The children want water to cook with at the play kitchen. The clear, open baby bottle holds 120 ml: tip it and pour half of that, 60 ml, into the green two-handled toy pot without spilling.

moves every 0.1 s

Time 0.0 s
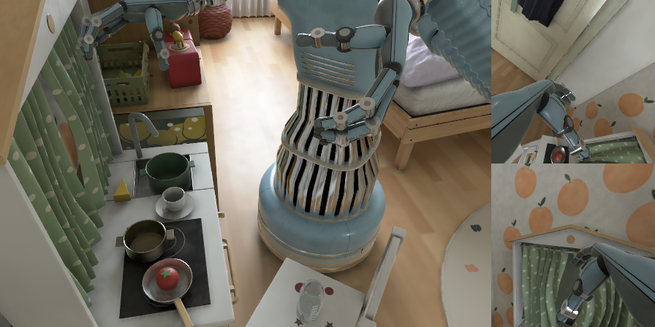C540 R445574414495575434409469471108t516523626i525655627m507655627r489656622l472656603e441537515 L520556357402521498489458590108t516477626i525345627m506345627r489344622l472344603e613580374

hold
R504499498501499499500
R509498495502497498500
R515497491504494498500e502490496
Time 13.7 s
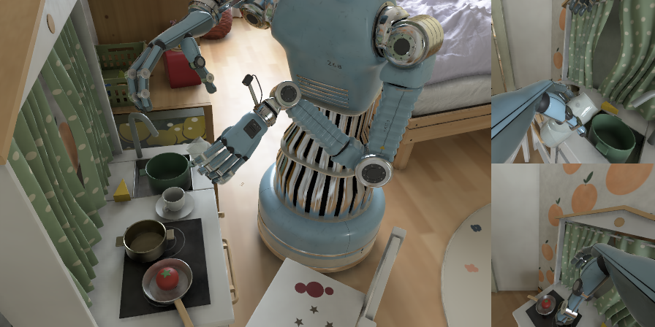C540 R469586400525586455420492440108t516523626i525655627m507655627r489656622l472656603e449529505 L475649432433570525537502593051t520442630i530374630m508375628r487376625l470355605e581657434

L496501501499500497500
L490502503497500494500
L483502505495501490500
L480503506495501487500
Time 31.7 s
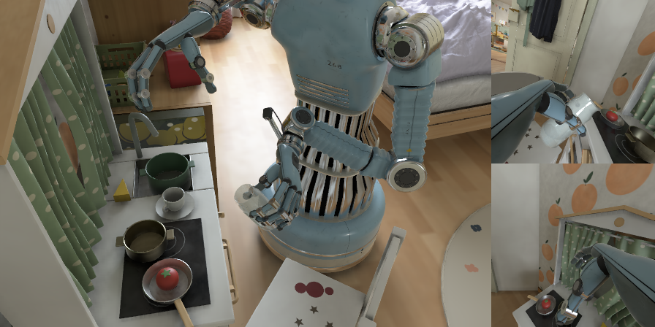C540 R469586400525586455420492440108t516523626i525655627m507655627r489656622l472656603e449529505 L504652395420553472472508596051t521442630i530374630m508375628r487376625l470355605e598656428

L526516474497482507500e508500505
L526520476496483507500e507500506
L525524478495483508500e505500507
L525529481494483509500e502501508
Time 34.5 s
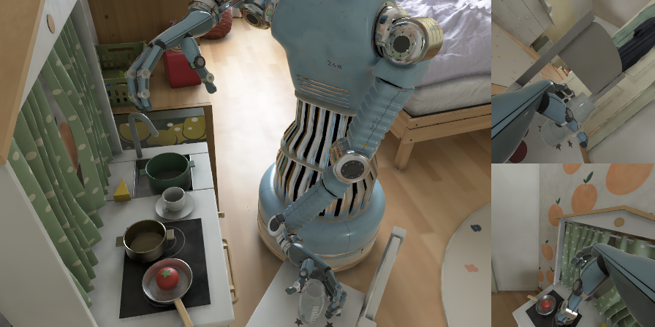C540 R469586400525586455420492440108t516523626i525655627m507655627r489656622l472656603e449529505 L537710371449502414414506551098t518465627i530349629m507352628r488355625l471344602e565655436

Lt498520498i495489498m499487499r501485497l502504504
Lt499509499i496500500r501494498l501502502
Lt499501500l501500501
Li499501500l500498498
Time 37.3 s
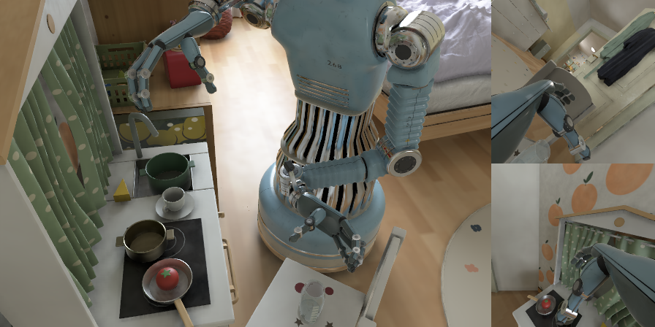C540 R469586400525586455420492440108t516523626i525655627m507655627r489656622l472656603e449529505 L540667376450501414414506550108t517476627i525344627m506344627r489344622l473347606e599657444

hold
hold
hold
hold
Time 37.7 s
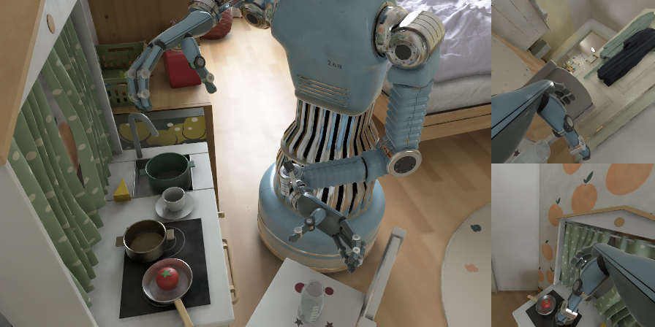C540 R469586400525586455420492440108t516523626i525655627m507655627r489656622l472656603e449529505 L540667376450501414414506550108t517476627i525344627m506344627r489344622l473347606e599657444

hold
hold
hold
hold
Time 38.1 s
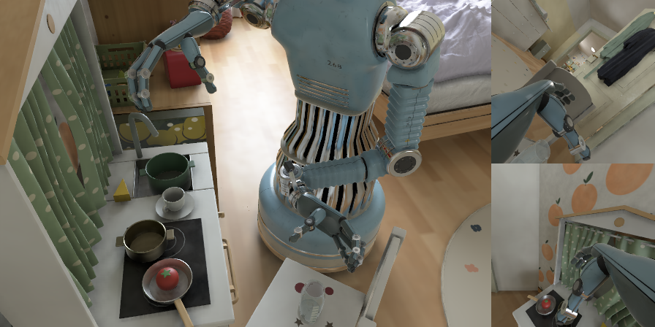C540 R469586400525586455420492440108t516523626i525655627m507655627r489656622l472656603e449529505 L540667376450501414414506550108t517476627i525344627m506344627r489344622l473347606e599657444

hold
hold
hold
hold
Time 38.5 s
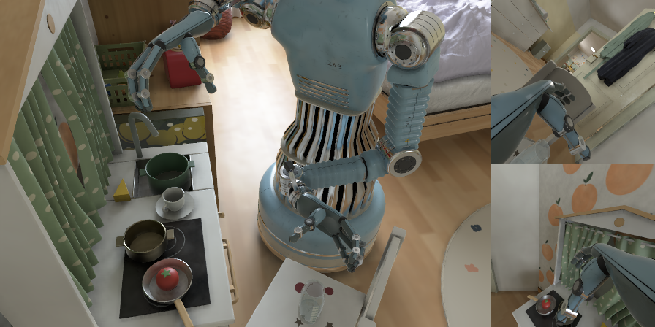C540 R469586400525586455420492440108t516523626i525655627m507655627r489656622l472656603e449529505 L540667376450501414414506550108t517476627i525344627m506344627r489344622l473347606e599657444

done
